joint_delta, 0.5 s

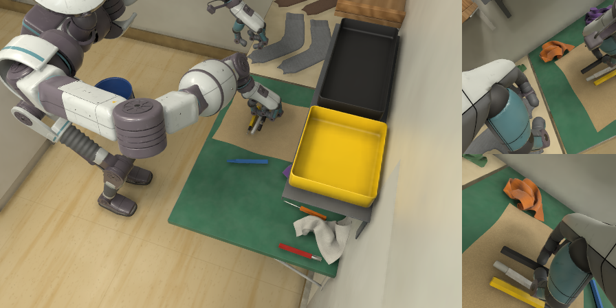R joints 142 20 -113 108 61 -70 99, 748 78 835, 0 0 -100, 100 -3 0, 0, tips 24 42 133, 27 70 135, 9 55 81. L joints 134 76 -86 134 68 -77 60, 621 290 956, 1 0 -100, -100 1 -1, 11, tips 24 -36 133, 26 -80 135, 9 -54 93. Torso joints 286. Base. Camera 931 -805 1918, -19 53 -83, 95 32 -1

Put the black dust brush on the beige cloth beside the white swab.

R491493499495493493515500t500503499i501497498m500500500 L500500500500500501500501t500500500i500500500m500500500 B500500500
